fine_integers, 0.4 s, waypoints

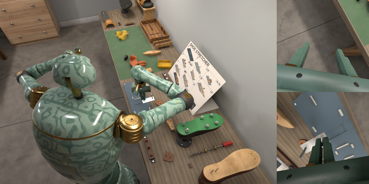R 430 -165 118, -2 -12 -99, -30 95 -11, 5. L 541 312 151, 58 0 -82, 0 -100 0, 60. Base. Camera -248 -444 1015, 60 27 -75, 37 -93 -4
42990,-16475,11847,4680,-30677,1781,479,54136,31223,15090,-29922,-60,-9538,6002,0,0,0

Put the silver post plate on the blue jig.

42179,-11790,7132,5375,-29695,396,18,54174,31198,15076,-29977,-213,-9568,6003,-4,-5,1
